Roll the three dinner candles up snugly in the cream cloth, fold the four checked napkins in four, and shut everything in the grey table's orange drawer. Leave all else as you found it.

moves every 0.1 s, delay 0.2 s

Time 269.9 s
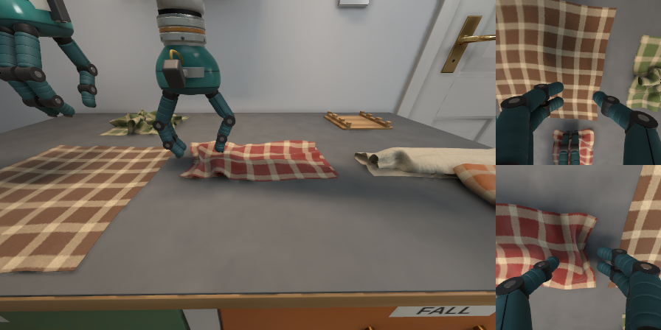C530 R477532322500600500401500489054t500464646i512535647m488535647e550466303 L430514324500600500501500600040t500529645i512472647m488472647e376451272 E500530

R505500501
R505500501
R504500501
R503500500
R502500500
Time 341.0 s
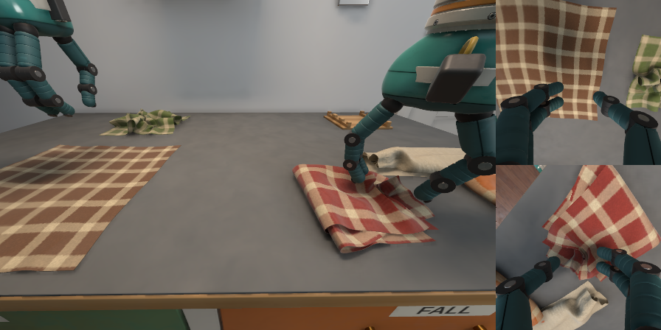C530 R543532295498600502422498563050t500466645i512533647m488533647e617465277 L430514324500600500501500600040t500529645i512472647m488472647e376451272 E500530

R500507500
R500505500t500498500i500502500m500502500
R500503499500503500500
R500501497500506500500t500497500i500503500m500504500
R500501496500507500500t500496500i500503500m500504500
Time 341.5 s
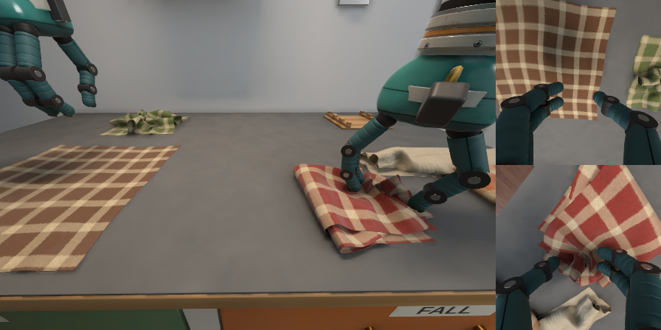C530 R543536295498600502422498563050t500466645i512533647m488533647e617467277 L430514324500600500500500600040t500529645i512472647m488472647e376451272 E500530

R501501496500507500500t500495500i500505500m500505500
R501501497500507500500t500495500m500504500
R500501497500506500500t500494500i500506500m500505500
R500501497500506500500t500494500m500504500
R500501496500506500500t500493501i500506500m500505500
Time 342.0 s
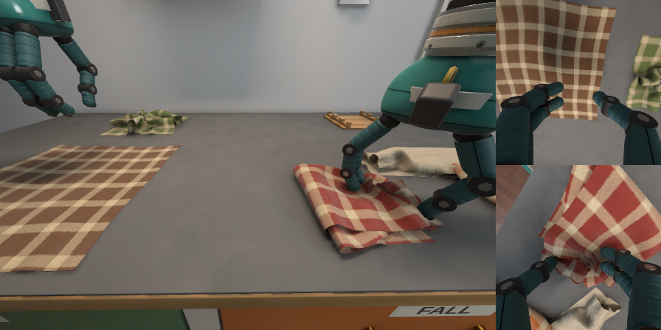C530 R543536293498600502431497573060t500461645i512538646m488539646e617467276 L430514324500600500500500600040t500529645i512472647m488472647e376451272 E500530

R500501496500505500500i500505500
R500501497499505500500t500494500i500506500m500505500
R500501496499505500500t500495500i500501500m500502500
R500501496500505500500t500494500i500501500m500502500
R501501497500504500500
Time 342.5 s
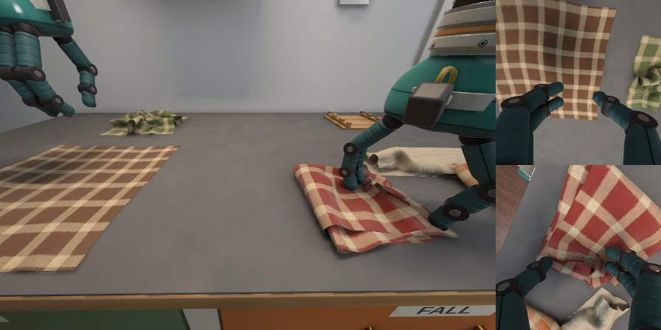C530 R543536292499600501439498579074t500454645i512545646m488545646e617468276 L430514324500600500501500600040t500529645i512472647m488472647e376451272 E500530

R501501497500504500500
Rt500499500i500499500m500499500
R500500498t500505500i500496500m500496500
R500493499t500510500i500493500m500493500
R500485500t500510500m500493500
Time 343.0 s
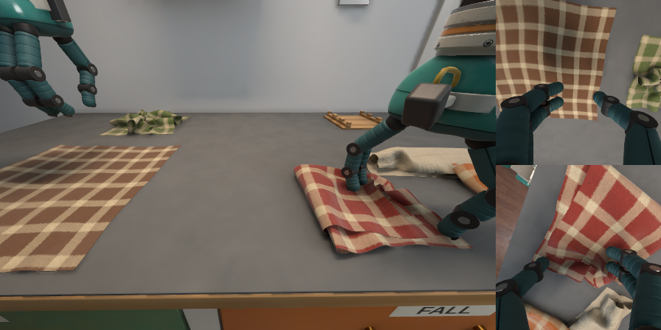C530 R543536291499600502444498583078t500451646i512545646m488547646e618468276 L430514324500600500501500600040t500529645i512472647m488472647e376451272 E500530

R500480500t500499500i500503500m500501500
R500479500t500502500i500498500m500497500e500485500
R499481500500498500500t500503500i500497500m500497500e498486501
R497484500500495500500t500503500i500497500m500497500
R495486500499491499500t500506499i500496500m500495500
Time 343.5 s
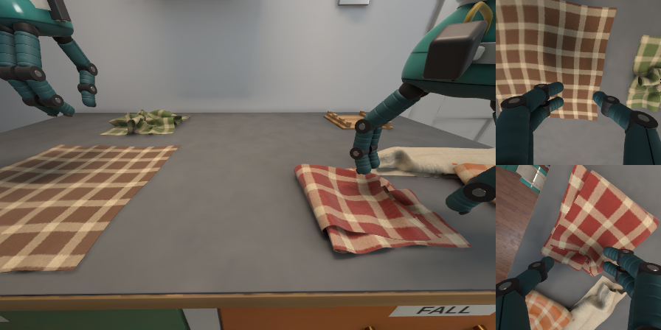C530 R543527290499600502444498583065t500458646i512541646m488541646e618463276 L430514324500600500501500600040t500529645i512472647m488472647e376451272 E500530

R492486501499488499500t500501500i500499500m500499500
R491486501500486500500t500499500
R491488501500485500500i500501500
R491489500499485499500
R491490500499485499500
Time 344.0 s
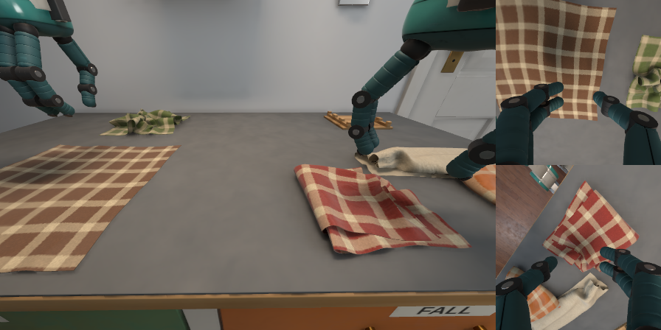C530 R540520291500600501430499571058t500462645i512537646m488537646e615459278 L430514324500600500500500600040t500529645i512472647m488472647e376451272 E500530

R493492501500488500500
R494494501500491500500
hold
hold
hold
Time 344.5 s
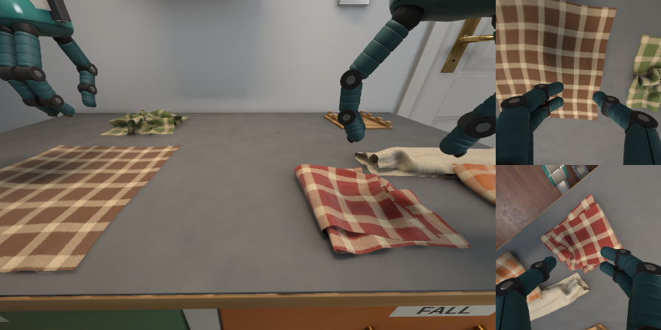C530 R536515291500600501414500551060t500461645i512538646m488538646e611458282 L430514324500600500501500600040t500529645i512472647m488472647e376451272 E500530

B500501500
B499504500
B498508500
B496511500
B495515500
B495519500
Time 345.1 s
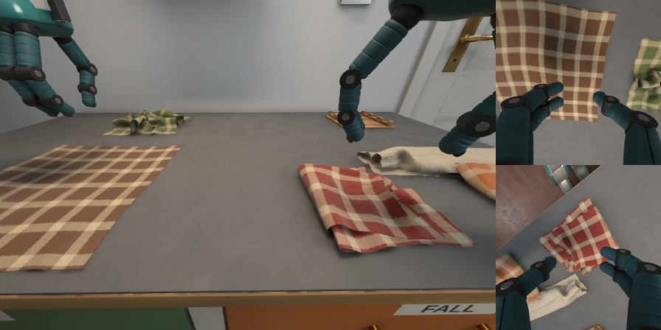C530 R535515291500600501414500552060t500461645i512538646m488538646e610458282 L429514324499600500500500600040t500529645i512472647m488472647e376451272 E500530

B494523500
B493526500
B492529500
B491531501
B490533501
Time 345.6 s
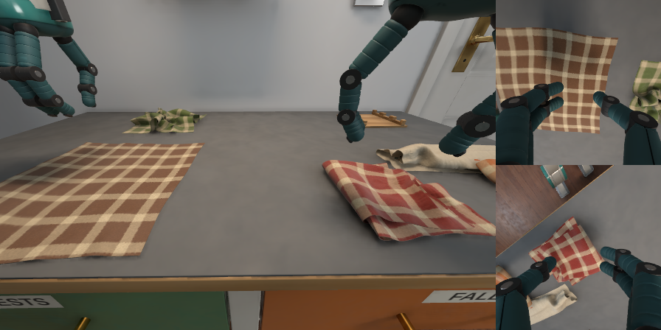C530 R536516290500600501414500551060t500461645i512538646m488538646e612460283 L429515324499600500500500600040t500529645i512472647m488472647e378453272 E500530

B490535500
B490537500
B489538500
B489538500
B489538500
